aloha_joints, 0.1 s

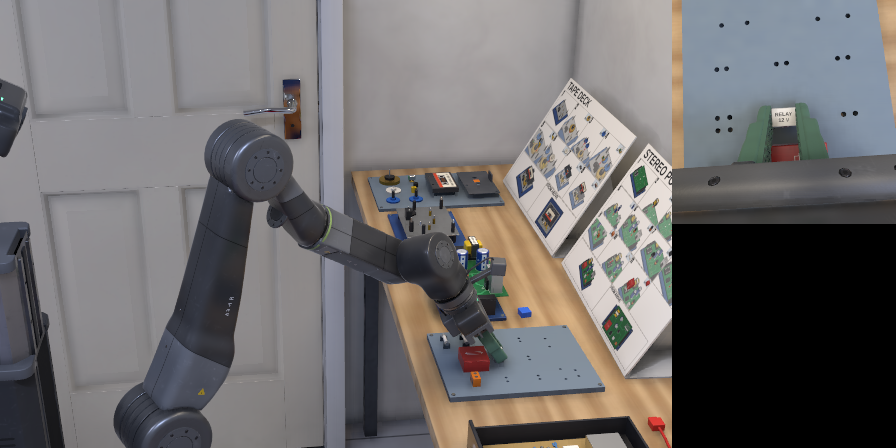R joints -27 29 94 -31 29 -128, 620 168 829, 56 -1 -83, -1 -100 0, 20. Torso joints 249. Base. Camera 201 -1219 1728, 9 90 -42, 99 -11 -1
[-0.470, 0.515, 1.645, -0.549, 0.501, -2.240, 0.18, 0.249, 0.000, 0.000, 0.000]

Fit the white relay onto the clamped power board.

[-0.475, 0.495, 1.622, -0.515, 0.540, -2.276, 0.00, 0.249, 0.000, 0.000, 0.000]
